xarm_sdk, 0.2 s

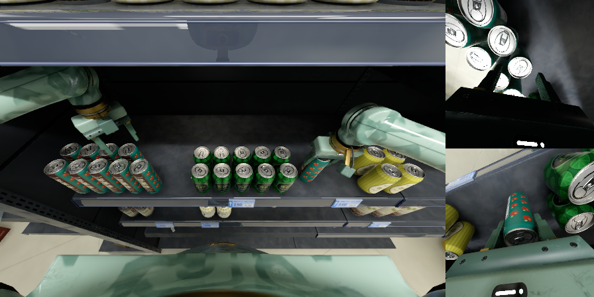R 379 -320 110, 21 -2 -98, 9 100 0, 57. L 402 318 176, 0 0 -100, 71 -71 0, 71. Base. Head 0 50. Camera 88 0 525, 64 0 -77, 0 -100 0
right.set_servo_cartesian([378.7, -320.2, 109.7, -179.9, 11.9, 174.6])
right.set_gripper_position(442)
left.set_servo_cartesian([402.1, 318.1, 176.1, 179.8, 0.0, 45.0])
left.set_gripper_position(551)
base.move(0.0, 0.0, 0.0)
head.move(0.0, 50.0)

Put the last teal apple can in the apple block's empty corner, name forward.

right.set_servo_cartesian([379.1, -320.2, 111.3, -179.9, 12.0, 174.6])
right.set_gripper_position(365)
left.set_servo_cartesian([402.3, 318.0, 176.1, 179.7, 0.0, 45.1])
base.move(0.0, -0.2, 0.0)
head.move(-0.1, 50.0)
